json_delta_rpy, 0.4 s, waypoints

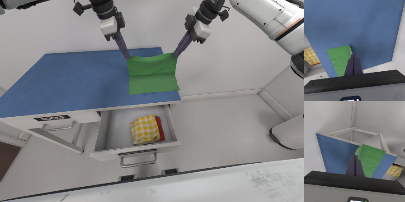R 634 -194 890, 29 32 -90, -95 0 -31, 2. L 634 52 898, 20 -20 -96, 98 0 21, 1. Base. Head -7 52. Camera 145 -9 1148, 62 -7 -78, -12 -99 0

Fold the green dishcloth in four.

{"right": {"position": {"x": -18.4, "y": 1.1, "z": -7.1}, "grip": 0.03}, "left": {"position": {"x": -23.2, "y": 1.0, "z": -8.2}, "rotation": {"roll": 0.0, "pitch": 0.0, "yaw": 0.1}, "grip": 0.03}, "base": {"forward": -0.2, "left": 0.0, "turn_left": 0.0}, "head": {"pan": 0.2, "tilt": 0.0}}
